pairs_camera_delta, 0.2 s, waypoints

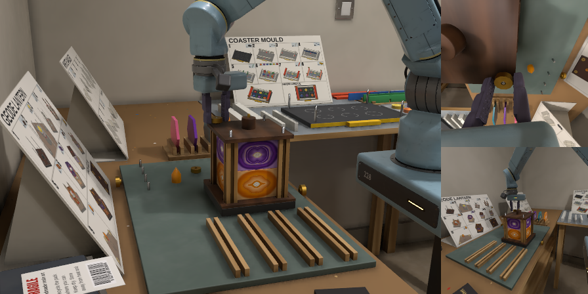R -22 -61 985, 0 96 29, -87 15 -48, 30. Base. Camera 406, 0 -96 -29

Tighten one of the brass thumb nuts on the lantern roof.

position x=+5 y=+2 z=-6 rotation rx=+0.0 ry=-27.8 rz=-8.4 | base forward=+0 left=+0 turn_left=+0.0
